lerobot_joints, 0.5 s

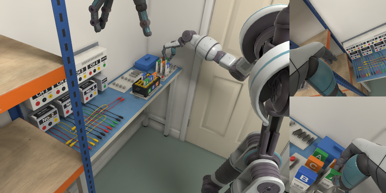R joints 2 45 36 82 53 -60 -20, 506 -834 915, 12 -6 -99, 96 -24 13, 12, tips 21 40 153, 30 72 155, 6 73 155. L joints 4 144 33 127 113 -52 63, 495 152 1451, 0 0 -100, -100 0 0, 119, tips 21 14 152, 30 -130 154, 6 -130 154. Torso joints 560. Base. Camera 273 730 1651, 20 -79 -58, -96 -28 4
{"right_j1.pos": 2.5, "right_j2.pos": 44.9, "right_j3.pos": 36.4, "right_j4.pos": 82.1, "right_j5.pos": 53.1, "right_j6.pos": -60.3, "right_j7.pos": -20.0, "right_grip.pos": 10, "right_thumb_x.pos": 21.2, "right_thumb_y.pos": 39.8, "right_thumb_z.pos": 153.1, "right_index_x.pos": 30.0, "right_index_y.pos": 71.7, "right_index_z.pos": 154.5, "right_middle_x.pos": 5.7, "right_middle_y.pos": 73.4, "right_middle_z.pos": 154.6, "left_j1.pos": 4.4, "left_j2.pos": 144.0, "left_j3.pos": 33.0, "left_j4.pos": 126.7, "left_j5.pos": 112.5, "left_j6.pos": -52.1, "left_j7.pos": 63.2, "left_grip.pos": 100, "left_thumb_x.pos": 21.4, "left_thumb_y.pos": 13.5, "left_thumb_z.pos": 151.9, "left_index_x.pos": 30.0, "left_index_y.pos": -129.6, "left_index_z.pos": 153.6, "left_middle_x.pos": 5.8, "left_middle_y.pos": -130.1, "left_middle_z.pos": 154.5, "t1.pos": 560.0, "forward.pos": 0.0, "left.pos": 0.0, "turn_left.pos": 0.0}

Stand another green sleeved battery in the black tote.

{"right_j1.pos": 2.4, "right_j2.pos": 45.8, "right_j3.pos": 36.9, "right_j4.pos": 83.4, "right_j5.pos": 53.2, "right_j6.pos": -61.8, "right_j7.pos": -18.8, "right_grip.pos": 0, "right_thumb_x.pos": 23.2, "right_thumb_y.pos": 62.8, "right_thumb_z.pos": 146.1, "right_index_x.pos": 29.0, "right_index_y.pos": 57.7, "right_index_z.pos": 149.5, "right_middle_x.pos": 5.7, "right_middle_y.pos": 67.4, "right_middle_z.pos": 151.6, "left_j1.pos": 4.5, "left_j2.pos": 143.9, "left_j3.pos": 33.0, "left_j4.pos": 126.7, "left_j5.pos": 112.5, "left_j6.pos": -52.1, "left_j7.pos": 63.2, "left_grip.pos": 100, "left_thumb_x.pos": 21.4, "left_thumb_y.pos": 13.5, "left_thumb_z.pos": 151.9, "left_index_x.pos": 30.0, "left_index_y.pos": -129.5, "left_index_z.pos": 153.6, "left_middle_x.pos": 5.8, "left_middle_y.pos": -130.1, "left_middle_z.pos": 154.5, "t1.pos": 560.1, "forward.pos": 0.2, "left.pos": 0.0, "turn_left.pos": 0.0}
